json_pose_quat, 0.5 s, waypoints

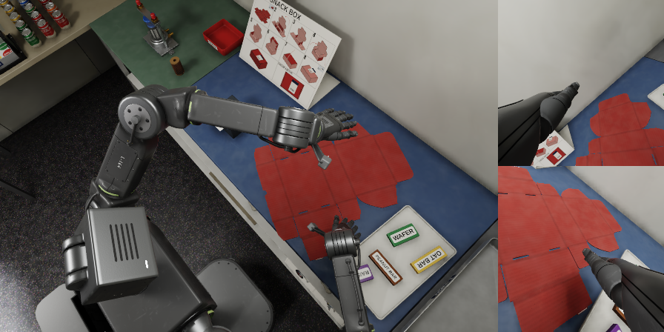R 483 -181 950, -30 12 -95, 95 8 -29, 24, tips 46 87 62, 22 119 84, 4 129 85, -15 122 82, -34 103 71. L 560 -53 1275, 0 0 -100, -100 0 0, 24, tips 46 -87 62, 22 -119 84, 3 -129 86, -15 -122 82, -34 -103 71. Base. Camera 234 -277 1979, 20 40 -90, 75 -65 -12
{"right": {"position": [0.483, -0.181, 0.950], "rotation": [0.151, -0.676, -0.719, 0.059], "gripper": 0.024, "thumb": [0.046, 0.087, 0.062], "index": [0.022, 0.119, 0.084], "middle": [0.004, 0.129, 0.085], "ring": [-0.015, 0.122, 0.082], "little": [-0.034, 0.103, 0.071]}, "left": {"position": [0.560, -0.053, 1.275], "rotation": [0.000, -0.707, 0.707, 0.001], "gripper": 0.024, "thumb": [0.046, -0.087, 0.062], "index": [0.022, -0.119, 0.084], "middle": [0.003, -0.129, 0.086], "ring": [-0.015, -0.122, 0.082], "little": [-0.034, -0.103, 0.071]}, "base": [0.000, 0.000, 0.000]}

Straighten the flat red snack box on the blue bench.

{"right": {"position": [0.496, -0.197, 0.943], "rotation": [0.098, -0.690, -0.711, 0.099], "thumb": [0.047, 0.087, 0.063], "index": [0.022, 0.121, 0.081]}, "left": {"position": [0.559, -0.053, 1.275], "index": [0.022, -0.121, 0.081], "middle": [0.003, -0.128, 0.086], "ring": [-0.015, -0.121, 0.083]}}
